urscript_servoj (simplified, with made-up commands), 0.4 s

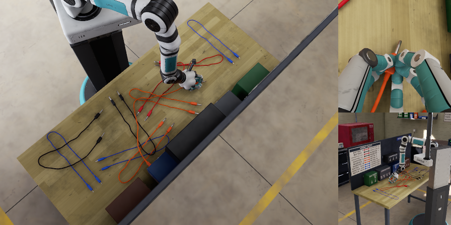R joints -40 73 105 -44 -44 109, 387 435 31, 8 70 -71, 92 -33 -21, 5, tips 0 -8 143, 9 -2 144, 5 8 144, -5 14 145, -12 -9 145. Torso joints 932. Base. Camera 868 15 1351, -27 15 -95, 37 93 4
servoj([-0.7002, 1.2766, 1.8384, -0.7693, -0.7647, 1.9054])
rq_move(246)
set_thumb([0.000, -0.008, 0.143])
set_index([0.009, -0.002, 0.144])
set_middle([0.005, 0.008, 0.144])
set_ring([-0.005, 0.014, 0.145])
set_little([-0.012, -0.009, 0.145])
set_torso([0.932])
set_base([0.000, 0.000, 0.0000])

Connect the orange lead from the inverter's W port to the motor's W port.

servoj([-0.6726, 1.1540, 1.9690, -0.7307, -0.7805, 1.9048])
rq_move(255)
set_thumb([0.000, 0.002, 0.137])
set_index([-0.008, 0.003, 0.132])
set_middle([-0.005, -0.007, 0.132])
set_ring([0.004, -0.006, 0.131])
set_little([0.007, 0.004, 0.131])
